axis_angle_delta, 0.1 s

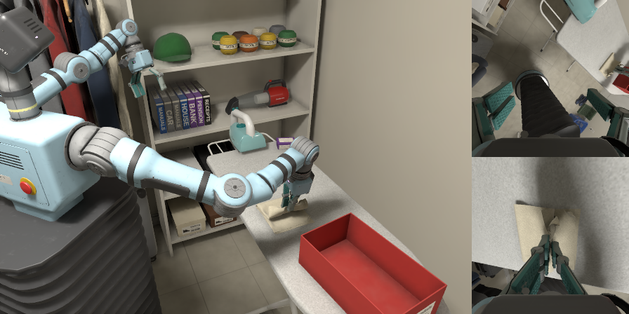R 360 -558 935, 19 17 -97, -70 -67 -25, 3. L 519 17 1165, -8 -34 -94, -12 -93 35, 120. Camera -481 -766 1624, 78 36 -52, 40 -92 -3

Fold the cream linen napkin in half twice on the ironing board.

right position: -1.0 -0.9 -2.2; rotation: -0.52 0.85 0.00 2.0; gripper: 0.6
left position: 0.1 0.0 0.0
